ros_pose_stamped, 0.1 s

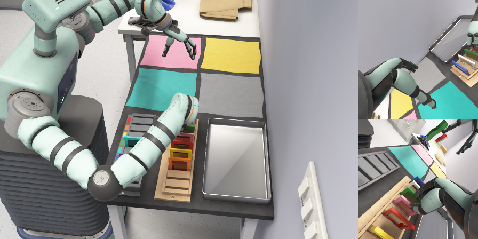R 535 -80 101, -1 0 -100, -1 100 0, 16, tips 13 25 104, 18 53 105, 3 54 105. L 500 137 232, 0 0 -100, -100 0 0, 81, tips 13 10 103, 18 -89 104, 3 -90 105. Base. Camera 628 -935 973, -8 71 -70, 99 11 0
right_pose: {position: {x: 0.5354, y: -0.0798, z: 0.1012}, orientation: {x: 0.006, y: -1.000, z: -0.002, w: 0.004}}
right_gripper: {position: 0.0158}
right_thumb: {thumb_x: 0.0132, thumb_y: 0.0250, thumb_z: 0.1042}
right_index: {index_x: 0.0178, index_y: 0.0532, index_z: 0.1053}
right_middle: {middle_x: 0.0032, middle_y: 0.0537, middle_z: 0.1050}
left_pose: {position: {x: 0.5002, y: 0.1372, z: 0.2324}, orientation: {x: 0.708, y: -0.707, z: -0.001, w: 0.001}}
left_gripper: {position: 0.0806}
left_thumb: {thumb_x: 0.0127, thumb_y: 0.0103, thumb_z: 0.1033}
left_index: {index_x: 0.0178, index_y: -0.0890, index_z: 0.1043}
left_middle: {middle_x: 0.0034, middle_y: -0.0895, middle_z: 0.1052}
base: {forward: 0.0000, left: 0.0000, turn_left: 0.000}

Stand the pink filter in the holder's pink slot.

right_pose: {position: {x: 0.5386, y: -0.0791, z: 0.0833}, orientation: {x: 0.004, y: -1.000, z: -0.002, w: -0.001}}
right_gripper: {position: 0.0157}
right_thumb: {thumb_x: 0.0130, thumb_y: 0.0245, thumb_z: 0.1039}
right_index: {index_x: 0.0177, index_y: 0.0531, index_z: 0.1053}
right_middle: {middle_x: 0.0032, middle_y: 0.0540, middle_z: 0.1049}
left_pose: {position: {x: 0.5001, y: 0.1372, z: 0.2324}, orientation: {x: 0.708, y: -0.707, z: -0.001, w: 0.000}}
base: {forward: 0.0002, left: 0.0000, turn_left: 0.000}
